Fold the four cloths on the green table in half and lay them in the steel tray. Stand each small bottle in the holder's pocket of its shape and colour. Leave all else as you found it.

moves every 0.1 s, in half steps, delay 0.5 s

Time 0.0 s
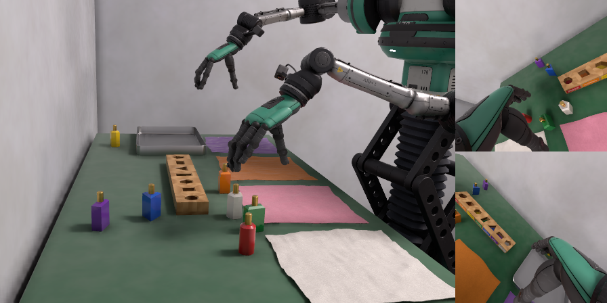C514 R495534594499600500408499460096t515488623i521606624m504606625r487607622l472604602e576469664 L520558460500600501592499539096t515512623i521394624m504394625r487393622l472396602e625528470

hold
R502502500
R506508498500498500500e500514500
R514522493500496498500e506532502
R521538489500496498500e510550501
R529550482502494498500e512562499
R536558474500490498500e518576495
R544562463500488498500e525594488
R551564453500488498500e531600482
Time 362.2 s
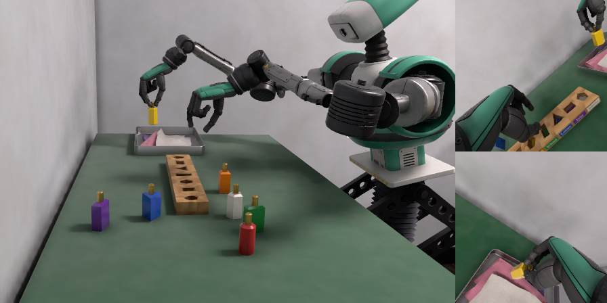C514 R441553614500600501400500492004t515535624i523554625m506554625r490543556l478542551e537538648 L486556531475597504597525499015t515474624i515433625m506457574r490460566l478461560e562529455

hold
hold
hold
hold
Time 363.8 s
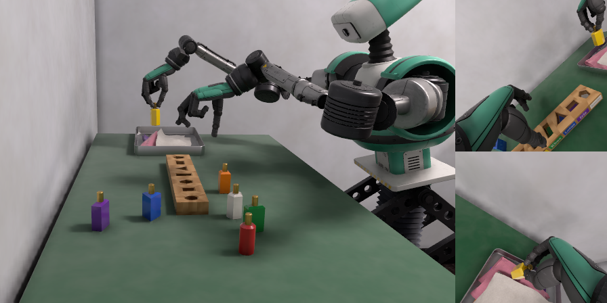C514 R443553613500600500400500495004t515535624i523554625m506554625r490543556l478542551e540538644 L485556529475597504597525496082t515505625i520399626m504416624r490460566l478461560e559529450

R522500453500488500500 L490498454498500492500t500485501i500512501m500512500
R526500441500486500500 L486496443498500490500t500487500i500513500m500513500
R529502435500486500500 L484496437498500488500t500488500i500511500m501512500
R529502435500484500500 L485496435498500488500t500487500i500511500m501512500
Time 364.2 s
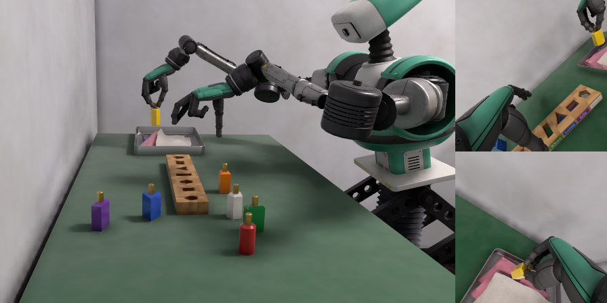C514 R443553613500600500400500495004t515535624i523554625m506554625r490543556l478542551e540538644 L485556529475597504597525496096t515512623i523395624m506394625r490460566l478461560e559529450

R529502435500484498500 L485496437498498490500t500486500i501512500m500512500
R529500435498484498500 L485498437496498490500t500494500i500511500m500512500e517490485
R529500435498484500500 L484498437496500488500t500497500i500505500m500510500
R527502437500484500500 L483496435498500488500t500498500i500505500m500505500
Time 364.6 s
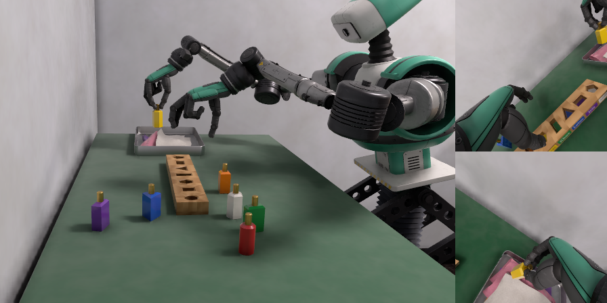C514 R447553604499600500401500487004t515535624i523554625m506554625r490543556l478542551e540540643 L483556520481598503598519496076t515497624i523407626m506405625r490460566l478461560e563528446

R527500435500484500500e493498484 L482496439498500490500m500503500
R527502435500484500500 L482498441496500490500t500501500i500501500m500501500
R527500435498484500500 L480500445498498492500t500494499i500504499m500505499r500500499l501500499
R525504435498484498500 L478502451498498496500t500498500i500501500m500501500r500500499l501500500
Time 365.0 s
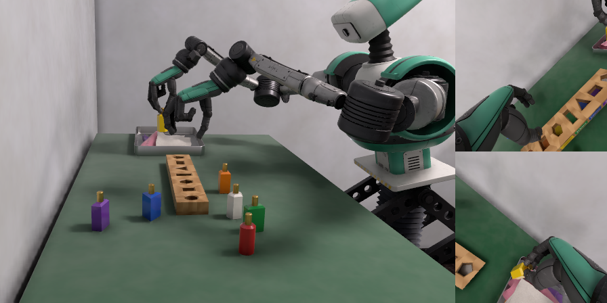C514 R453554590500600500403500475004t515535624i523554625m506554625r490543556l478542551e539542641 L480555506489599502599511496047t515483624i524422626m506420625r490460566l478461560e566527443

R523504435500484500500 L474504455t500495500i500503500m500502500
R521504433500484502500 L472504461500498500500t500501500i500499500m500498500r500500501
R521504433498486500500 L469504463i500499500
R521506435498486500500 L469504463500498500500t500502500m500498500
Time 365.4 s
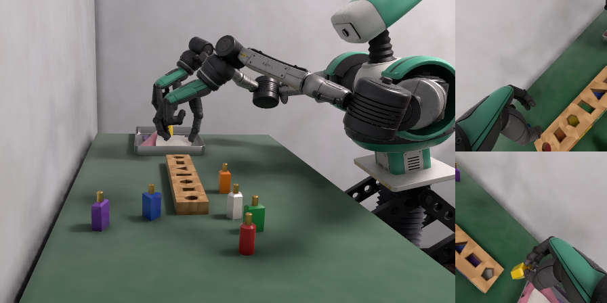C514 R459554576499600500407500464004t515535624i523554625m506554625r490543556l478542551e538543637 L477555493498600500600502496041t515481624i524426626m506426625r490460566l478461560e568526441

R521504435500484500500 L469504463
R521504433500484502500 L469504463498498500500
R521504433498484502500 L469504463
R521506433498486500500 L469504463500498502500
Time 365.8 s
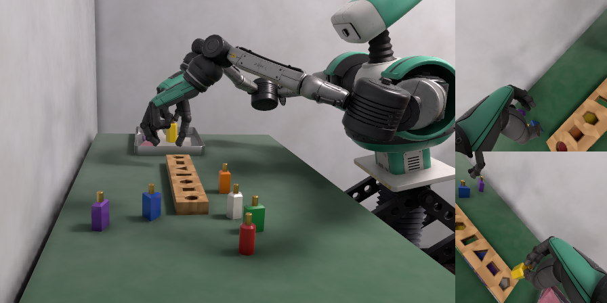C514 R464556562499600500412499453004t515535624i523554625m506554625r490543556l478542551e536544631 L471556483500600500600500497035t515478624i524428625m506428625r490460566l479461559e568527442

R523506433498486500500e493494464 L469504463
R523504433500484502500t499509498i499496499m500495498 L469504463500498500500
R521504435500484502500 L469504463
R521504435498484500500 L469504463498498502500
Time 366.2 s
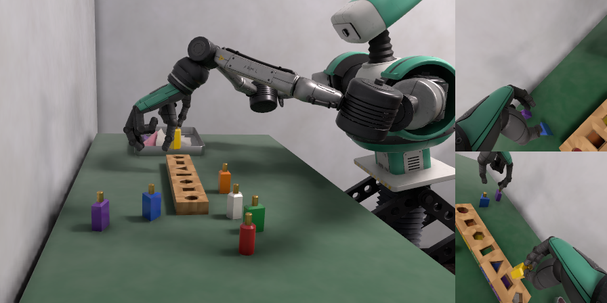C514 R468557547499600500418499443004t515535624i523554625m506554625r490543556l478542551e534545623 L464557475501600500600499498038t515480624i524427625m506426625r490460566l479461560e565527444

R519504437498486500500 L471506463498496502500
R518506439498486502500 L473506467
R516508447500488502500 L475510471500498500500
R514510459500492500500 L477514475
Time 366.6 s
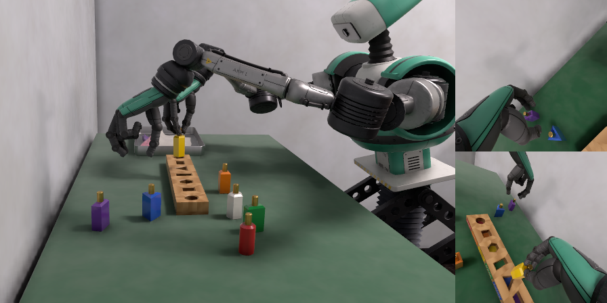C514 R472558533499600499424498434004t515535624i523554625m506555625r490543556l478542551e533544615 L457558467500600500600500499038t515480624i524427625m506426625r490460566l479461560e562527447

R509512470498496500500 L479518479
R505516480 L483522483
R502518488 L484524487
R504516488 L486524489
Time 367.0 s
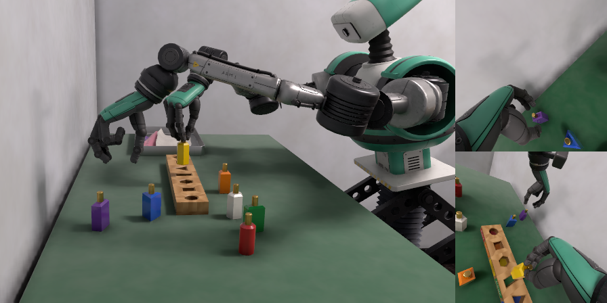C514 R476560519499600498432498426004t514536624i523554626m506555626r490543556l478542551e532544606 L451559459500600500600500501038t515480624i524427625m506426625r490460566l479461560e557527452

R504512490 L488520492
R502508494 L492516494
R500504498
hold
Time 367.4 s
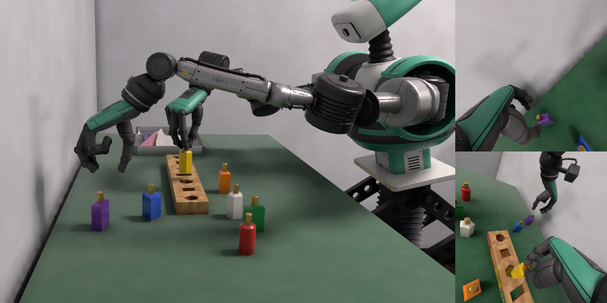C514 R478563512499600498435497424004t514536624i523554626m506555626r490543556l478542551e533544601 L446563454500600500600500501038t515480624i524427625m506426625r490460566l479461560e553527458

hold
hold
hold
R504502500502506500500
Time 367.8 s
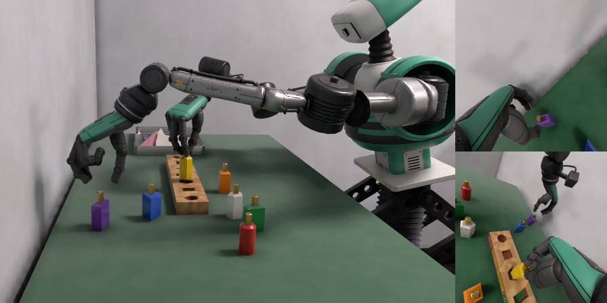C514 R479566509499600498435497424004t514536624i523554626m506555626r490543556l478542551e533545600 L443568452500600500600500501038t515480624i524427625m506426625r490460566l479461560e550528462

R506504498502512500500
R504504498
R502504500502504500500
R500504500
R500504500t501509497m500494497
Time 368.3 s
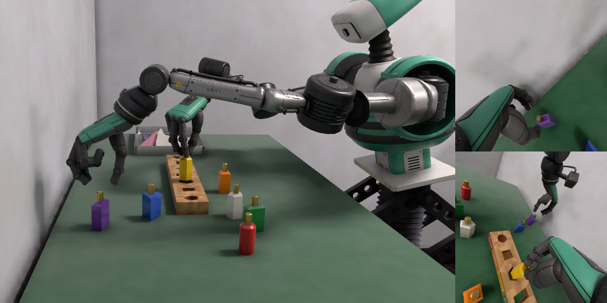C514 R479566509499600498435497424004t514536624i523554626m506555626r490543556l478542551e533546600 L443568452500600500600500501038t515480624i524427625m506426625r490460566l479461560e550528462

R502506500
R502508500
R500510500
R500510502
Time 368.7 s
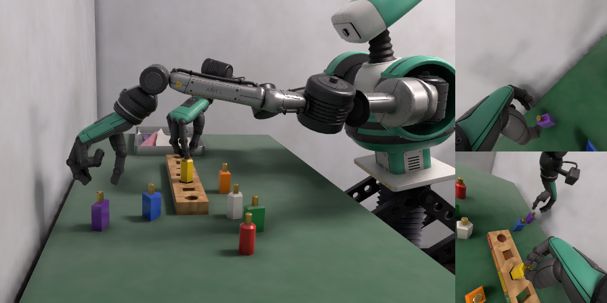C514 R479567509499600499431498428004t514536624i523554626m506555626r490543556l478542551e534546599 L443568452500600500600500501038t515480624i524427625m506426625r490460566l479461560e550528462

hold
hold
hold
R500500500 L500502500t500495500i500505500m500504500
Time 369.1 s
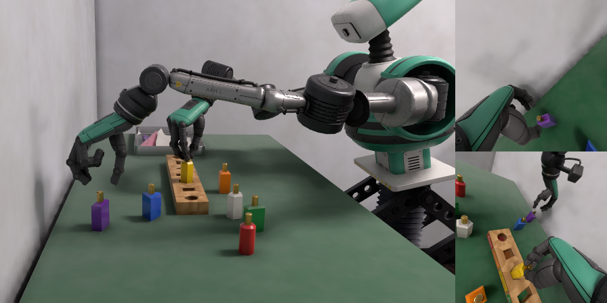C514 R479569509499600499431498428004t514535624i523554626m506555626r490543556l478542551e534547599 L443568452500600500600500501038t515480624i524427625m506426625r490460566l479461560e550528462

R500502500 L500506500
R500504500 L500512502i500505500m500504500
R502506500 L502516502t500499500i500501500m500500501
R502508500 L502516502t501492498i499504499m500504499r500500498l500500499
R500506500 L502514500t500499500i500501500m500502500r500500499l500501500
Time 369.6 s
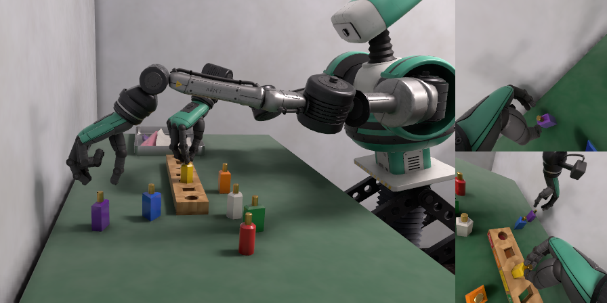C514 R479570509498600499431498428004t514535624i523554626m506555626r490543556l478542551e534547599 L443568452500600500600500501038t515479624i524427625m506427625r490460566l479461560e550528462

R500506500 L500516502t500495499i500503499m500503499
R500506500 L500516502t501488497i500507498m500506498r500500498l500500498
R500506500 L502512502t499500500i500501500m500501500r500500501l500499500
L502508500t500495499i500502500m500503499r500500499l500499499
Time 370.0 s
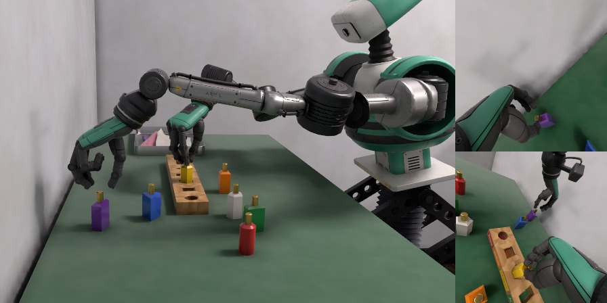C514 R479572509499600499431499428004t514535624i523554626m506555626r490543556l478542551e534548600 L443571453500600500600500501029t515475624i524432625m506430625r490460566l479461560e551530462

Lt499509503i500495502m500497502r500500502l500500501
Lt500506502r500500501
hold
Lm500499500
